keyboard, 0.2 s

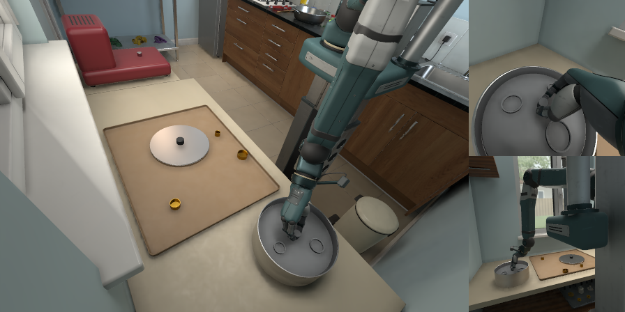R 247 550 259, 28 92 -28, -74 2 -67, 8, tips 14 30 124, 16 60 125, 7 44 63. Base. Camera 626, 10 71 69, 99 -14 0

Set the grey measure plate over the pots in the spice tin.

> a1 f1 x8 thumb 0 -5 2 index -1 5 2
